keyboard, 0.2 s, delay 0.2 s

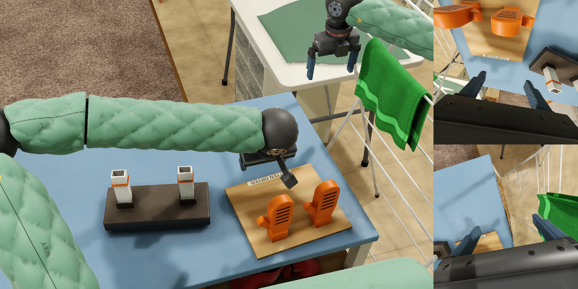R 301 790 1041, 0 100 0, 97 0 25, 110. L 90 792 707, -3 90 44, -98 6 -20, 81. Camera 1010, -1 72 69, 100 2 0

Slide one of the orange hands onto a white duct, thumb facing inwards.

L> d46 f5 s7 k8 q2 l1
